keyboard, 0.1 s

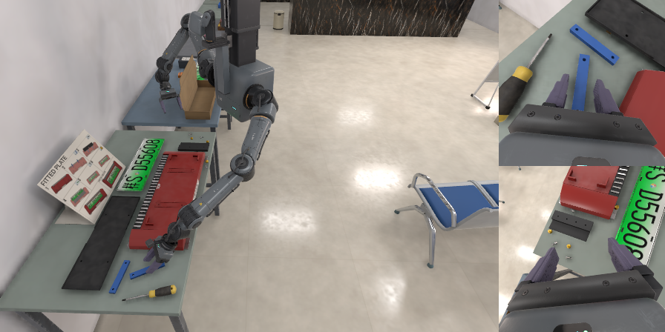R -471 893 1569, 31 77 -57, -88 0 -48, 94. L -402 1066 607, -64 71 -30, -43 0 90, 48. Base. Camera 1100, 1 66 76, 100 -1 0

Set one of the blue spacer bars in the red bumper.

L> a4 f4 s1
